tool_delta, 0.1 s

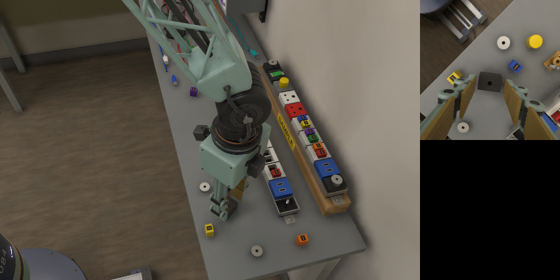R 52 765 429, 0 100 0, 61 0 79, 55. Base. Camera 817, 1 78 62, 100 -1 0

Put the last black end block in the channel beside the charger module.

R500500509500500500500 B500500500
